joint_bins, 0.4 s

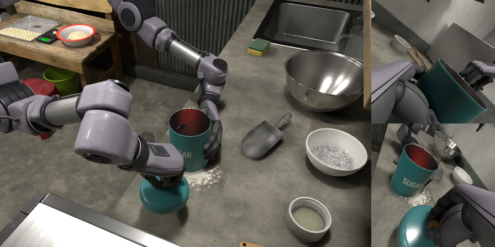R joints 32 16 84 45 -94 -48, 591 -293 106, 0 -1 -100, 57 82 -1, 9, tips 14 37 123, 22 59 125, 5 63 125, -11 40 59, -27 38 54. L joints 43 -11 31 81 -65 -19, 585 -112 72, -38 -91 -16, -92 39 -2, 96, tips 16 9 124, 26 -107 122, 5 -106 125, -16 -105 122, -40 -102 103. Torso joints 648. Base. Camera 801 -659 650, -29 69 -67, 92 39 0

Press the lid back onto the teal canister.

145 121 153 129 94 152 0 128 128 129 128 128 128 128 128 128 128 128 127 128 129 127 127 128 129 128 128 129 228 128 128 128 128 128 128 128 128 128 128 128 128 128 128 128 128 128 128 128
